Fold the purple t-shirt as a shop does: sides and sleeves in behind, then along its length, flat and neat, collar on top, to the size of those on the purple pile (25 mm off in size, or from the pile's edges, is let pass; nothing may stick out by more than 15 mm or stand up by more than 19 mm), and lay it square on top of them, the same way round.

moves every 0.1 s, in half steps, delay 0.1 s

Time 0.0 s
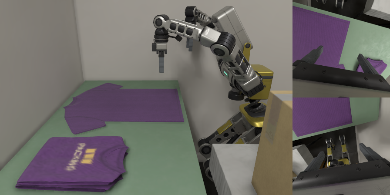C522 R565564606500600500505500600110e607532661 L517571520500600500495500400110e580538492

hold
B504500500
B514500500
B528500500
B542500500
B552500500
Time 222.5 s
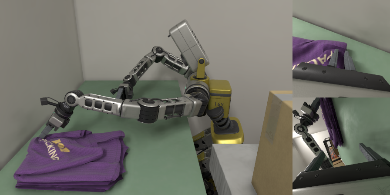C522 R464619511481534408507594534110e516572614 L390620452430571493490500599020e499594451

L500466493499498503500
L504466488500498504500
L510468482500498504500
L515470479499496503500
L520472476499496503500
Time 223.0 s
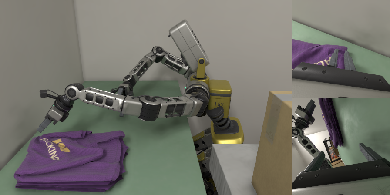C522 R463619511481534408507594534110e516572614 L391611449428569492488500599020e500591450

L523474472499496503500
L526478470499496503500
L529482471499496503500
L529486471499496503500
L525488473499498503500
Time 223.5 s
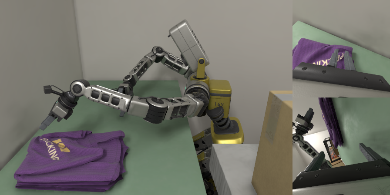C522 R464618511481534408507594534110e516572614 L398604442427567488484500599020e506590444

L516494483
L506498494
hold
L500500500
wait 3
L502502499
hold
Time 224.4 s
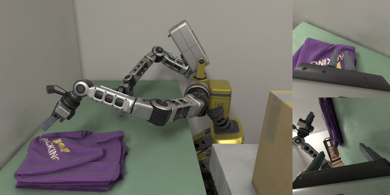C522 R464619511481534408507594534110e516572614 L401603439426567488484500599020e509591440

hold
hold
L512492500
L523484500501500497500
L532476499501498495500
L537476499501498495500
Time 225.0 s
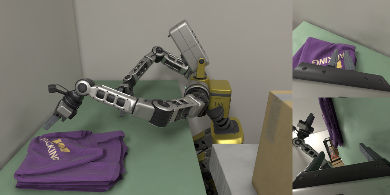C522 R464618511481534408507594534110e516572614 L404601438427568488484500599020e512590439

L541476498501500495500
L546474498501502495500
L550472498500500493500
L552474496500500493500
L555476497502500492500
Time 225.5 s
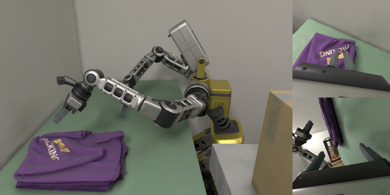C522 R464618511481534408507594534110e516572614 L417594438431571488483500599020e517590434

L556478496502500492500
L557482498502500492500e527494486
L557484498501500490500e523498488
L558484500501500490500e523504488
L558488500502500492500
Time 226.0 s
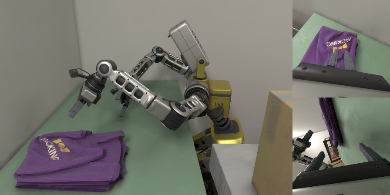C522 R464618511481534408507594534110e516572614 L432589437437577489483500599020e524590431

L559488501502500492500
L558490502501502490500
L553492503501502490500
L550494502502502492500
L549494503502502492500
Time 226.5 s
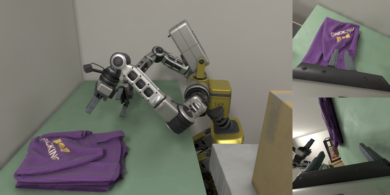C522 R464619511481534408507594534110e516572614 L447586437443581491484500599020e529592428

L544496503502500492500
L539498502501500495500
L532498502501502495500
L518498503
L505500501
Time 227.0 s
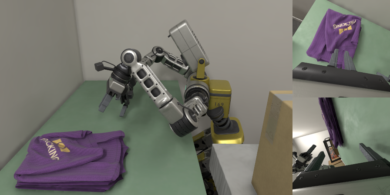C522 R464619511481534408507594534110e516572614 L457585438447584492485500599020e531594427

hold
hold
L491506508500500500503
L480510517499502498506
L474514523501504497500
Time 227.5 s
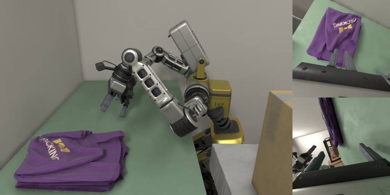C522 R464618511481534408507594534110e516572614 L458586439447585493486500599023e531594427

L472516524501506497504
L469518526501506497500
L466522528501506497503
L464524529501506497500
L463526527500504496503
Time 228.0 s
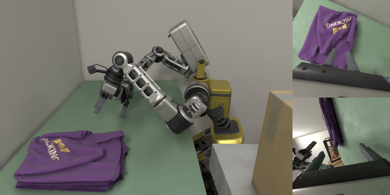C522 R464618511481534408507594534110e516572614 L450590445449586495490500600033e527592429

L461528528500504496500
L460532527501504497500
L459532525501504497500e484490512
L461532524501504497500
L462532523
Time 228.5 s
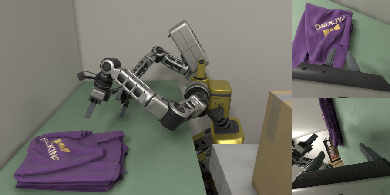C522 R464619511481534408507594534110e516572614 L439598453453588497494500600036e521590432

L463536520501502497500
L464534517
L465534516500502500500
L469534514500502500500
L472532512499502498500
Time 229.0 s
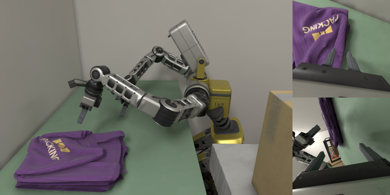C522 R464618511481534408507594534110e516572614 L428608458454589498496500600036e514589437

L476528510
L481522507
L489512505502500499500
hold
L500500500
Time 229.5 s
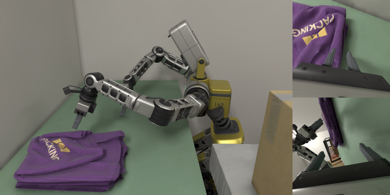C522 R463619511481534408507594534110e516572614 L423614461455590499497500600036e512590439

hold
hold
L498504497
L497510495
L496516493
L499518494
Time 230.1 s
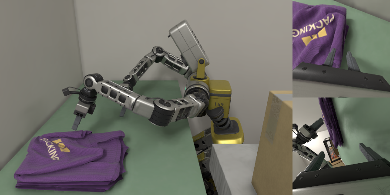C522 R464619511481534408507594534110e516572614 L423616460455589499497500600036e512590439

L500518496
L498518497
L497518499
L499518498
L500516500
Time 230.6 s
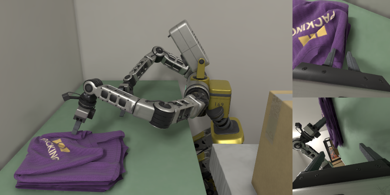C522 R464619511481534408507594534110e516572614 L422620459455590499497500600036e512592438

L500514500
L500508500
hold
hold
L500500500500500500493
hold
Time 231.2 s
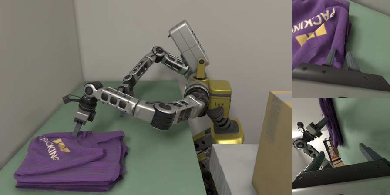C522 R464618511481534408507594534110e516572614 L422623459455590499497500600036e513593437

hold
hold
L500500500500500500491
hold
hold
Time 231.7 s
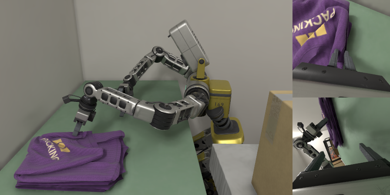C522 R464619511481534408507594534110e516572614 L422623459455589499497500600020e513593437

hold
L500500500500500500491
hold
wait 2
L498502501500500500494
L498502501500500500494
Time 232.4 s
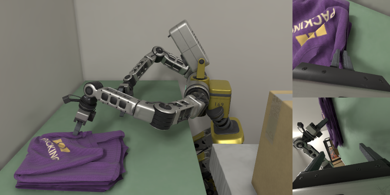C522 R464618511481534408507594534110e516572614 L422623459455589499497500600006e513593437

hold
L500500500
hold
L500500500500500500490
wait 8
L503492501
L504484500
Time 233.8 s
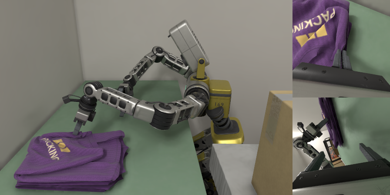C522 R464619511481534408507594534110e516572614 L422623459455590499497500600005e512593437

L507478500
L507478500
L510480501
L512484500
L514488501
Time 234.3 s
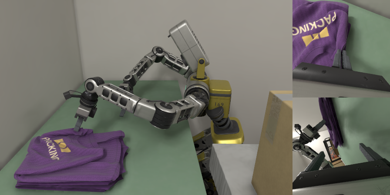C522 R464619511481534408507594534110e516572614 L424618459455589499497500600005e513592437

L516492500
L519494500
L522494501
L526494500499500503500
L528496499
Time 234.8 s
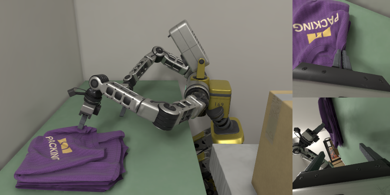C522 R463619511481534408507594534110e516572614 L429615459455589499497500600005e517593434

L528496499
L528496499
L528498499500500500500
L528500499501500502500
L526500500
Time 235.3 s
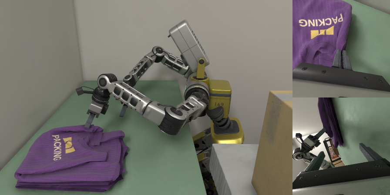C522 R464619511481534408507594534110e516572614 L436614459454589499497500600005e521595431

L526500500
L526500500500500500500
L523500500499500503500
L523500500
L523500500
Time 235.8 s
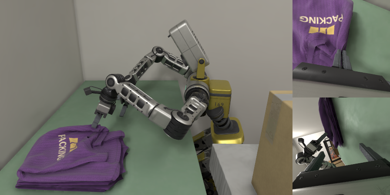C522 R464619511481534408507594534110e516572614 L444615459452588499497500600005e527598427

L523500500
L523500500501500502500
L521500499
L521498499
L519498500500500500500
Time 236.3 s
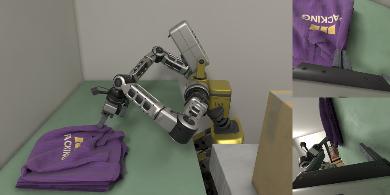C522 R464619511481534408507594534110e516572614 L449615459451587499497500600005e531600426

L517500501
L510500501
hold
L500500500501500502500
hold
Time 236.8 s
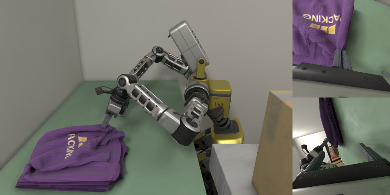C522 R463619511481534408507594534110e516572614 L453614459451587499497500600005e533602425

hold
hold
L507500500
L512500500
L516500500498500501500
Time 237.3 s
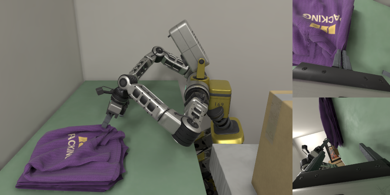C522 R463619511481534408507594534110e516572614 L454615459450587499497499600005e533602425

L517502501
L517502501
L516502500501500502500
L516502500
L516504500
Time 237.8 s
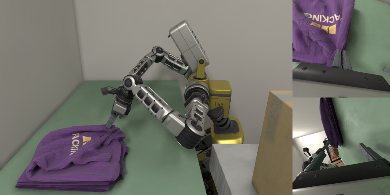C522 R464619511481534408507594534110e516572614 L458615459449586499497500600005e537605423

L514506501500500500500
L513508502499500503500
L513510502
L512510500
L509510499501500502500
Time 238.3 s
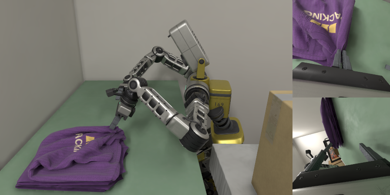C522 R464619511481534408507594534110e516572614 L462617459447585499498500600005e540607423

L507510500501500502511
hold
hold
L500502500
hold
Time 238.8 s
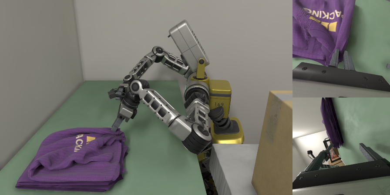C522 R464619511481534408507594534110e516572614 L463618459447585499498500600016e542608422

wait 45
L500500500500500500508
hold
hold
hold
L500498500
L502488499
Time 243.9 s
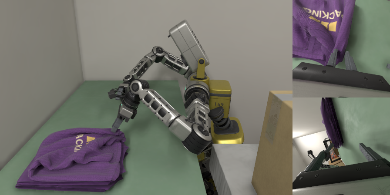C522 R464619511481534408507594534110e516572614 L463619459447585499498500600024e542608422

L504476500499500503500
L504470500
L506468499499500503503
L508468498499500503503
L510470496499498503500
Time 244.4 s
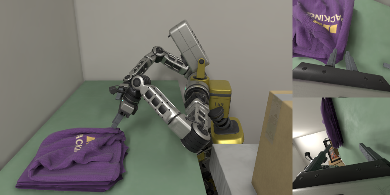C522 R463619511481534408507594534110e516572614 L464612459445584499498500600027e541607422

L510472489500496504500
L511474479501492506500
L513474471500490507500
L514474466498488508500
L514478461499486510500
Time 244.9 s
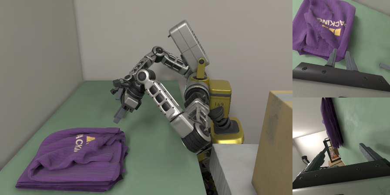C522 R464619511481534408507594534110e516572614 L467605455442581496492500600027e542607422

Re499500498 L513484459499484510500e512520497
L511490460497486511500
L510494463497486511500
L510500463496488509500
L510500466496488509500
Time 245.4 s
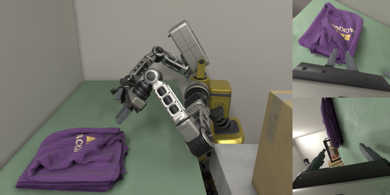C522 R464619511481534408507594534110e516572614 L470601444435575487479500598027e546612421

L510500466498490508500
L508502467498490508500
L507504470496490509500
L505504474496492509500
L504502476498494508500
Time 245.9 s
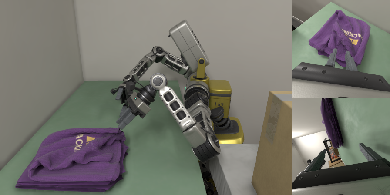C522 R464619511481534408507594534110e516572614 L473601435431569478470500595027e552617421

L504502479499494505500
L503502489498496504500
L502502496
L500500500500500500500
L500500500
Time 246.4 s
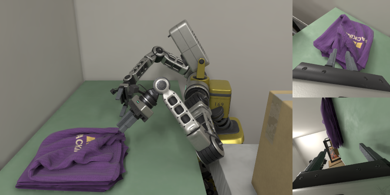C522 R464618511481534408507594534110e516572614 L473602431428565474466500594027e555620422

L497500499502500499503
L489504493503502493500
L478506487504504488500
L472508482504504484500
L469508479506506482500
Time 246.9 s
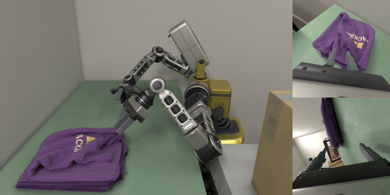C522 R464619511481534408507594534110e516572614 L470603429432570477468500595030e553618421

L468510478507506481500
L468510478506506480504
L469508479505506481500
L469508479505506481500
L471508480506504482500
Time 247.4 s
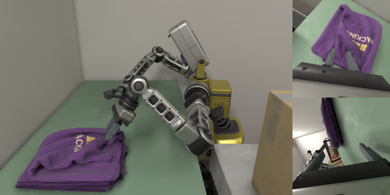C522 R464618511481534408507594534110e516572614 L461606423447583486474500597034e543608422

L474506485503504486500
L486504492502502492500
hold
hold
hold
L498498501
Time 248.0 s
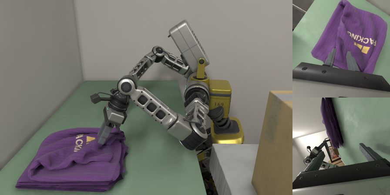C522 R464618511481534408507594534110e516572614 L457607421453587488475500597034e538605423

R499500503 L497498502 B500500501
L497500502 B500500503
R499500503 L497502502500502500500 B500500505
R499500503500502500500 L496500505 B500500506
R497500507 L493500507 B500500507
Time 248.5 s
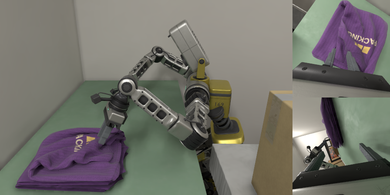C522 R464619511481534408507594534110e516572614 L458607420452587488475500597034e539605423

R497500511500502500500 L490500511500502500500 B500500509
R496500512500504500500 L488500512500504500500 B500500511
R497500514 L485500514 B500500512
R495500515500504500500 L482500516500504500500 B500500513
R493500519500504500500 L479500520500504500500 B500500514
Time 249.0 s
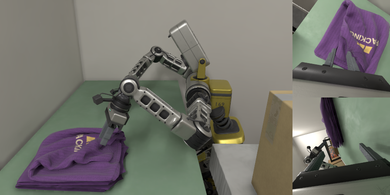C522 R464619509482534408506594534110e513572614 L459607418453587487474500596034e542603421

R494500520500504500500 L479500522500506500500 B500500516
R493500523500506500500 L477500524500506500500 B500500517
R491500524500506500500 L474500523500506500500 B500500518
R492500526500506500500 L470498528500506500500 B500500519
R492500529500508500500 L469500530500506500500 B500500520
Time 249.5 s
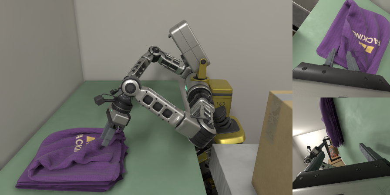C522 R465619508484534408506594534110e511572614 L461607417453587487473500596034e545601421

R490498530500508500500 L468500531501508502500 B500500521
R491500531500508500500 L466500533501508502500e481484507 B500500521
R489502532500508500500 L464500534500508500500e477476509 B500500522
R489500535500508500500 L464498536498508501500 B500500523
R489500535500508500500 L463500535498508501500 B500500524
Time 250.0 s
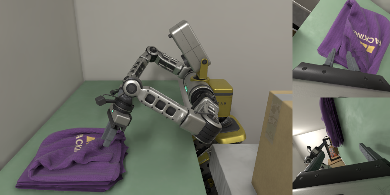C522 R465619507484534407506594534110e506572616 L462606416453587486472500596034e549596420

R489500535500508500500 L461500536500510500500 B500500524
R489502535500508500500 L458500539500510500500 B500500524
R488500538500510500500 L458500539500510500500 B500500524
R488500538500510500500 L457500540500510500500 B500500525
R486500539500510500500 L457500540500508500500 B500500525
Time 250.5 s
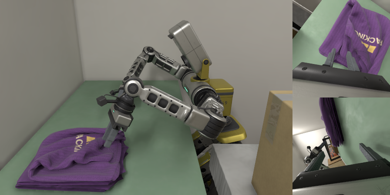C522 R465619506485534407505594534110e502573618 L463606415453587486471500596034e553592420

R486500539500510500500 L457500540501508502500 B500500525
R488500538502508499500 L457500540501510502500 B500500525
R488500538502508499500 L457500540500510500500 B500500524
R486498539500510500500 L457498540500510500500 B500500524
R486500542500510500500 L457500540500510500500 B500500524
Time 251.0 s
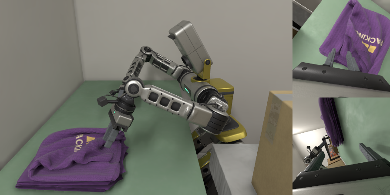C522 R465618506485534407505594534110e497573620 L463606415453587486471500596034e555588422

R488500538500510500500 L457500538500510500500 B500500523
R489500535500508500500 L457500538500510500500 B500500522
R487502536500508500500 L460500538500508500500 B500500522
R489500535500508500500 L462500537500508500500 B500500522
R489498535500510500500 L463500535500508500500 B500500521
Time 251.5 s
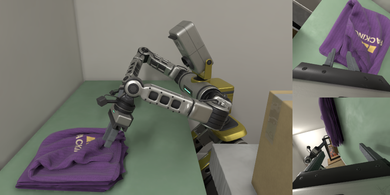C522 R465619506485534407505594534110e494574621 L463606415453587486471500596034e555586423

R488500533500510500500 L463500535500508500500 B500500519
R489500532500508500500 L463500535501508502500 B500500518
R491500531500506500500 L464500534501508502500e473488517 B500500517
R490500530500506500500 L467500530500508500500 B500500516
R491502527500506500500 L470498528498508501500 B500500515
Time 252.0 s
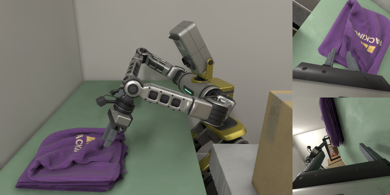C522 R465618507485534407505594534110e491576624 L462606416453587486471500596034e556583427

R491500524500506500500 L472500527498506501500 B500500514
R493500523500506500500 L474500523500506500500 B500500512
R493500523500506500500 L474500523500506500500 B500500511
R492500521500506500500 L478500521500504500500 B500500510
R494500518500504500500 L481500519500504500500 B500500508
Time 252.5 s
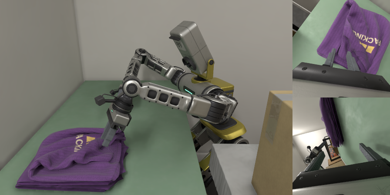C522 R465618508484534407506594534110e490577625 L461606416453587486472500596034e555583429

R495500515500504500500 L484500517500504500500 B500500506
R496500512500504500500 L483500515500504500500 B500500505
R497500511 L488500512 B500500504
R496500509500502500500 L491500508500502500500
R497500507 L493500507
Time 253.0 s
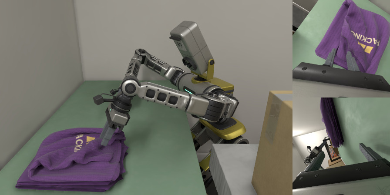C522 R464618509483534408506594534110e489578627 L460607418453587487473500596034e554582430

R499500505 L493500507
R499500503
R499500503 L498500501
R498500501500502500500 L498500501500502500500
hold
